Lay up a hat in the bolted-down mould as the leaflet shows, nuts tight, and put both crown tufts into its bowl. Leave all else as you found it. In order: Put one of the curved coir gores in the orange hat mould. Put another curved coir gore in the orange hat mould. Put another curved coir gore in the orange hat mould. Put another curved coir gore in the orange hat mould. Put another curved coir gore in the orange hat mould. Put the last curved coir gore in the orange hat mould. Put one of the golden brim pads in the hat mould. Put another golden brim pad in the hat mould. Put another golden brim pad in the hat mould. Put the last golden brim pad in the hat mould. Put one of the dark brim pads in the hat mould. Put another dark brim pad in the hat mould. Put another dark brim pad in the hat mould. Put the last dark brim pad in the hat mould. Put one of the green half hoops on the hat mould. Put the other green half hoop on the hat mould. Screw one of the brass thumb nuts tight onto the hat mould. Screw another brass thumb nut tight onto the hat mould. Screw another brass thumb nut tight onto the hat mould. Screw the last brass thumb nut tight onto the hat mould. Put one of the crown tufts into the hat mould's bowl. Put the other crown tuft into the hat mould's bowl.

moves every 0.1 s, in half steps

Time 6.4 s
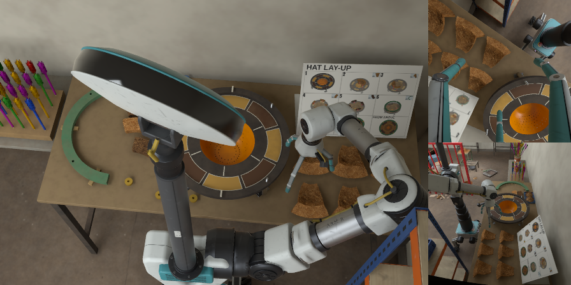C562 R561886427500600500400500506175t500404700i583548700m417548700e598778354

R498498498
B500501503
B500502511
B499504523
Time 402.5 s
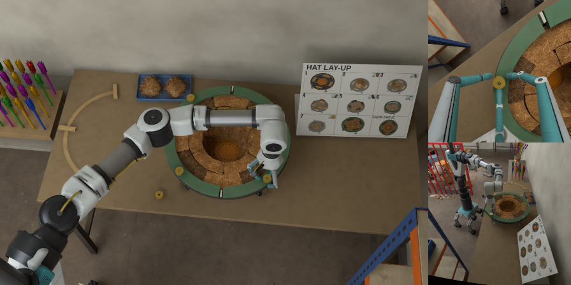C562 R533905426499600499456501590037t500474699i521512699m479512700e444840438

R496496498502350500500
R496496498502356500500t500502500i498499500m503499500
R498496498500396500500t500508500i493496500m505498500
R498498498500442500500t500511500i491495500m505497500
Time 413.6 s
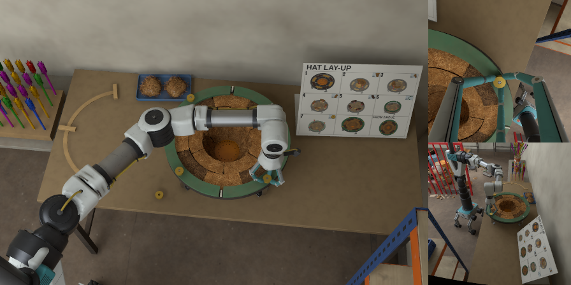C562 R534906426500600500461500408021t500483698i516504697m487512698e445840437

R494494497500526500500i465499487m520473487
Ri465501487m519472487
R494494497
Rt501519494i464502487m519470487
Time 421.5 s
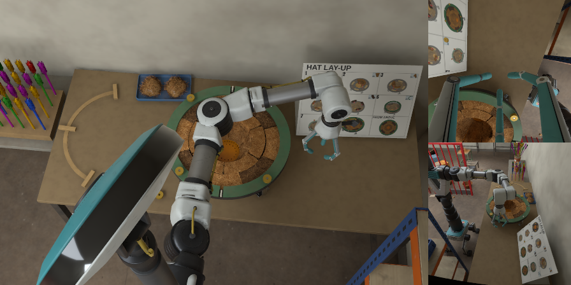C562 R575890445500600501464501407044t500472700i525514700m476514700e489832441

R339498475498440500500
R339500473498440502500
R339500475498442502500
R339500475498442502500
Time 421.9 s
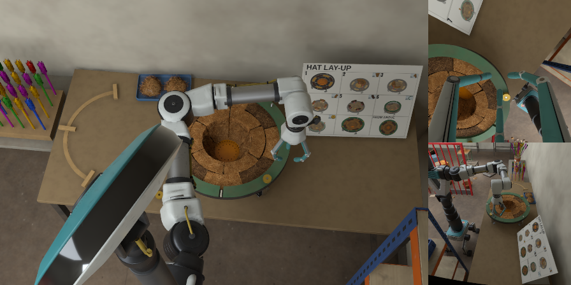C562 R547890440500600501498501400044t500472700i525514700m476514700e461823442

R341502475498442500500
R341502475498440500500
R343502475498440500500
R343500475498442502500
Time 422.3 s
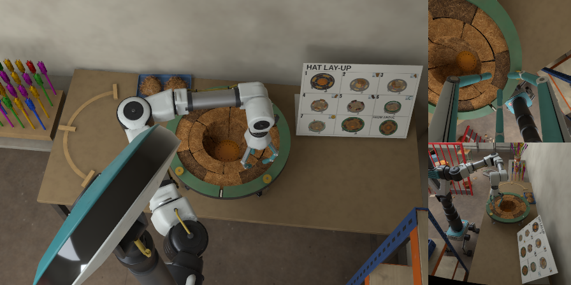C562 R520891436501600500533500406044t500472700i525514700m476514700e433818433

R343500475498442502500
R343500475498442502500
R345500474498442502500
R345500474500442502500
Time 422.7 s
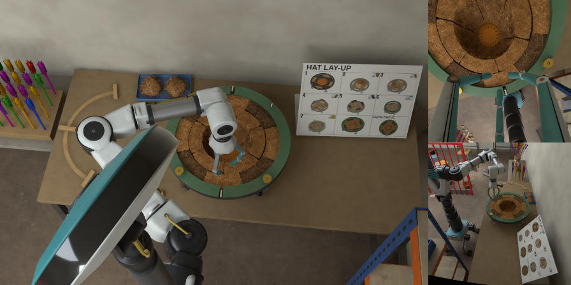C562 R493891432501600500563500422044t500472700i525514700m476514700e408816417

R345502474500442502500
R345502474500440502500
R343504475498440502500
R346512476498438502500
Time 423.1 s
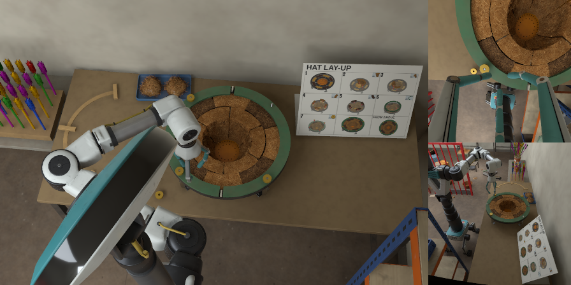C562 R466892428500600500586500449044t500472700i525514700m476514700e387818391

R348524476500434500500
R358546477500428500500e448528354
R372570478500426502500e462538375
R407602486500428502500
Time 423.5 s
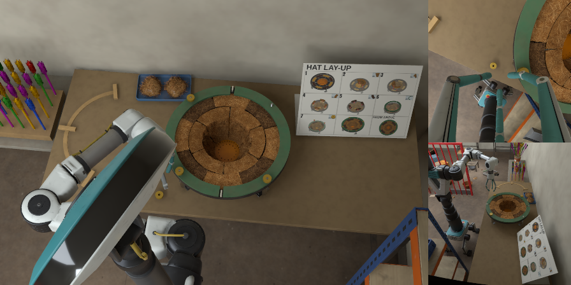C562 R442901424501600500599499489044t500472700i525514700m476514700e377823364

R445626490500434502500
R478628496500444502500
R494614497500454502500
R500582498500468502500
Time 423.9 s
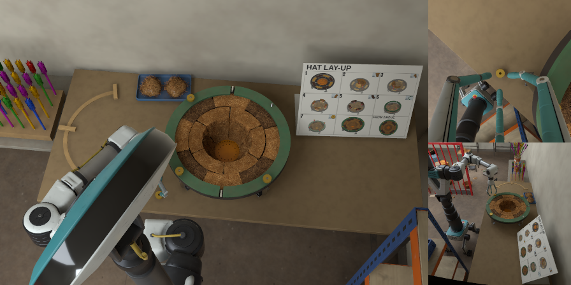C562 R437922424501600500598499522044t500472700i525514700m476514700e375835359

R502552498500478502500
R502526498
hold
hold
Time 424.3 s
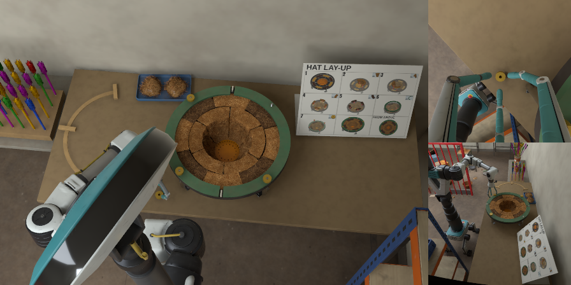C562 R437927424500600500596500529044t500472700i525514700m476514700e376840360

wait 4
R504496498
hold
hold
R504498498
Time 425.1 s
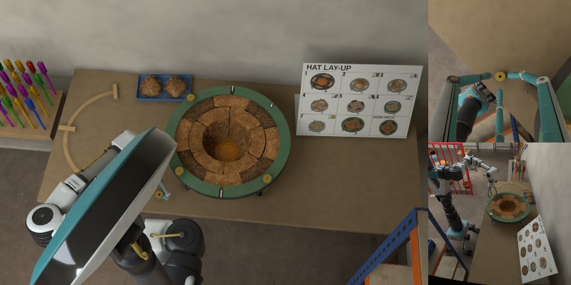C562 R437927424500600500596500528044t500472700i525514700m476514700e376840360

hold
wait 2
R502516498
R502534498
R502540498
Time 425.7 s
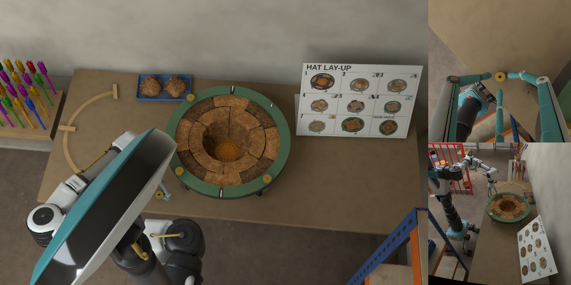C562 R437930423500600500596500528044t500472700i525514700m476514700e376842360

R502536498502500500500
R502530498
R502526498
R500516498
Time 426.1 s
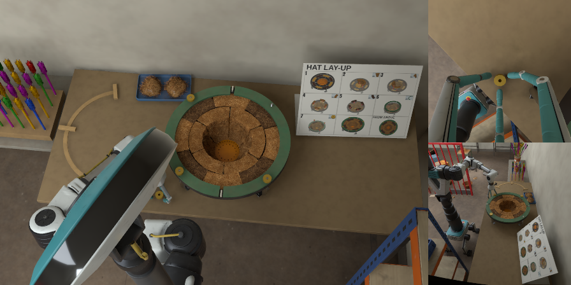C562 R437936424500600500596500528044t500472700i525514700m476514700e376845360

hold
hold
R502498498t500503500i497498500m503498500
Rt500509500i492495500m508495500
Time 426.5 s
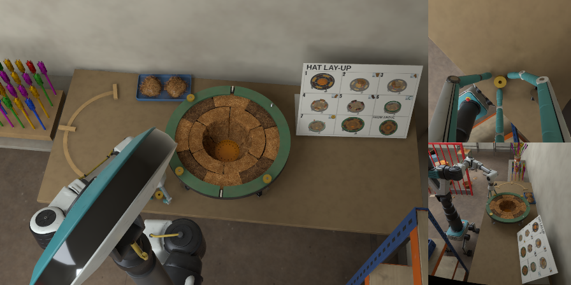C562 R437937423500600500596500528043t500472700i524514700m476514700e376846360

Rt500512500i489494500m511494500
Rt500502499i497498499m503498499
Rt500505498i492495497m507496497
Rt500509497i487493495m512493495
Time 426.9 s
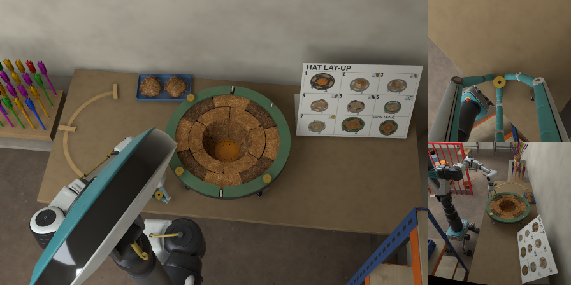C562 R437937424500600500596500528026t500480699i517509699m483510699e376846360

Rt500511497i487492495m513492495
Rm512493496
hold
hold
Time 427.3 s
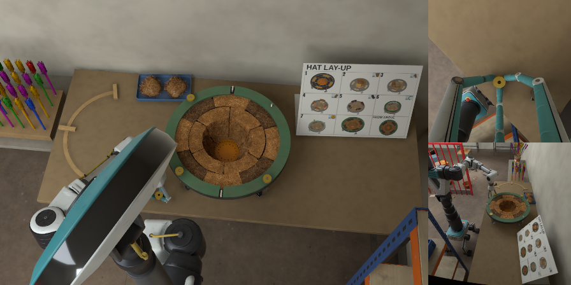C562 R437937424500600500596500528023t500481699i515509699m485509698e376846360

R502476498
R502454498500496500500
R500430498500486500500
R500414498500474500500
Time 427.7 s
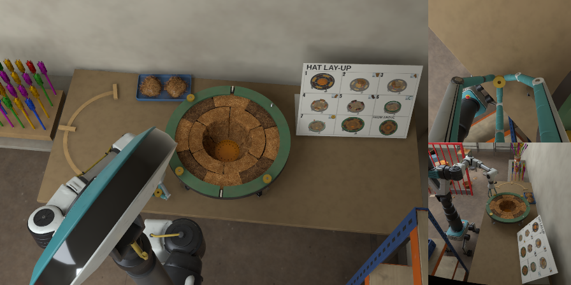C562 R437930424500600500594500533023t500481699i515509699m485509698e376843360

R502390498500452500500e496442498
R504370500500430500500e500428504
R519362512500410500500e504422524
R540370527500398500500e512424553
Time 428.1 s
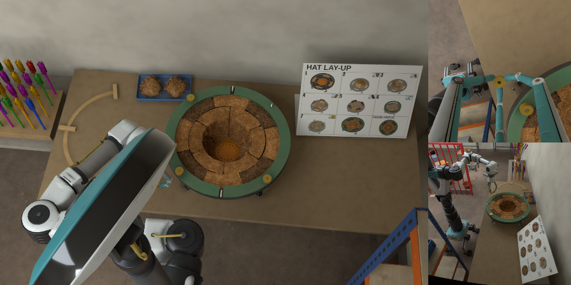C562 R439909425500600501573499568023t500481699i515509699m485509698e376832360

R570394548498392498500e528432598
R596422568498388498500e543438631
R615450583498388500500
R626470592500392500500
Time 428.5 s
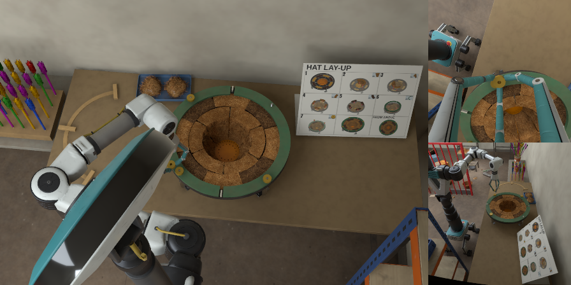C562 R454896437500600500517500599023t500481699i515509699m485509698e382820379

R630484596500396500500
R632492596502400500500
R632496596502402500500
R632496594502404500500
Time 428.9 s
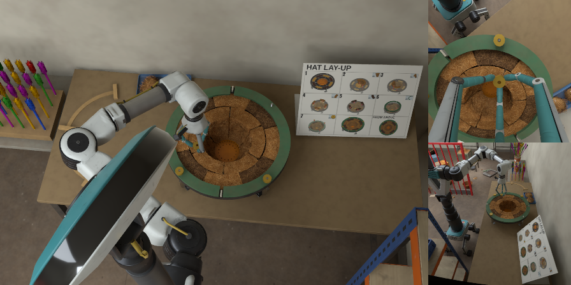C562 R476895454500600499459500591023t500481699i515509699m485509698e398813405

R632496594502404498500
R630498594502404500500
R632498596502402500500
R632498596502404500500
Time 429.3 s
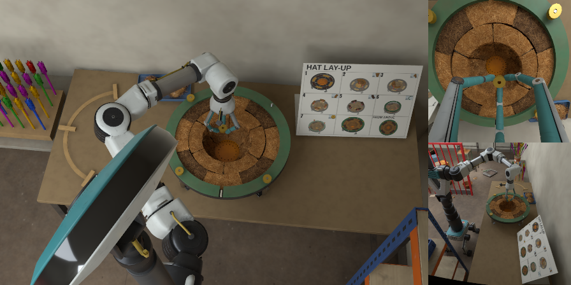C562 R498895472500600499416500555023t500481699i515509699m485509698e419811424

R632498596502404500500i489492496m511492496e647502574
R632496594502404500500
R630496594504404500500
R628496592504406500500
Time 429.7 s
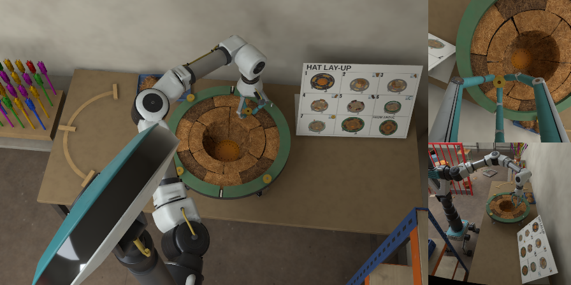C562 R521895489500600499400500501023t500481699i515509699m485509698e444812436

R615498585504416500500
R596498570502428500500
R568498549502448500500
R542496529502466500500
